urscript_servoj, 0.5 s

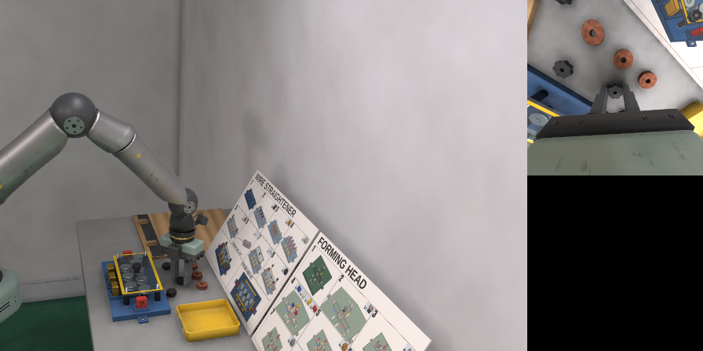R joints 74 41 23 102 -22 42 -30, 325 -437 8, 0 0 -100, -16 -99 0, 27. Torso joints 521. Base. Camera -945 -993 807, 91 25 -33, 29 -96 7
servoj([1.2918, 0.7102, 0.3956, 1.7871, -0.3868, 0.7244, -0.5257])
rq_move(193)
set_torso([0.521])
set_base([0.000, 0.000, 0.0000])

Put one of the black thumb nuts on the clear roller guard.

servoj([1.3528, 0.6511, 0.4696, 1.7883, -0.3912, 0.7984, -0.6130])
rq_move(226)
set_base([0.000, 0.000, -0.0002])
